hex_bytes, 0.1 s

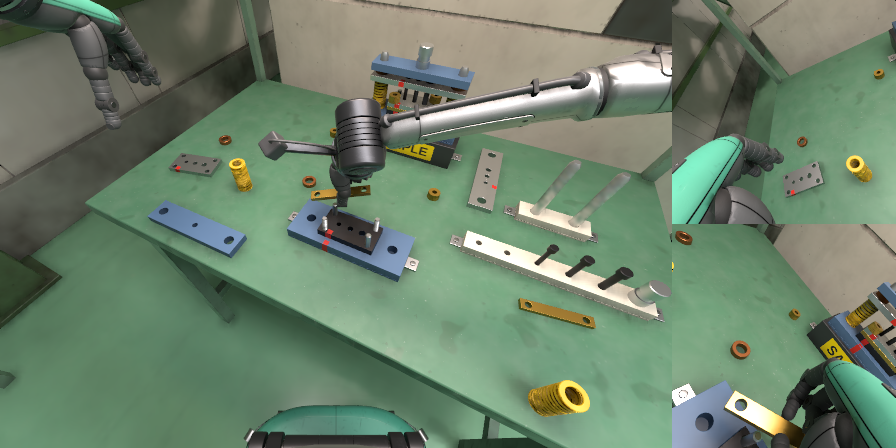R 11 375 363, -1 100 0, 2 0 100, 6, tips 18 32 107, 18 60 108, 7 45 63, -10 43 56, -22 42 51. L -282 197 380, 0 100 -1, 0 -1 -100, 96, tips 15 12 123, 21 -106 124, 4 -106 125, -13 -107 122, -28 -104 102. Base. Head 0 44. Camera 458, 0 79 62, 100 0 0

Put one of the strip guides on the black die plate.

800800800800800800FFF8008008008008008008008008008008008008008008008008008008008008000008008008008008008008008008008008008008008008007F390D767800800
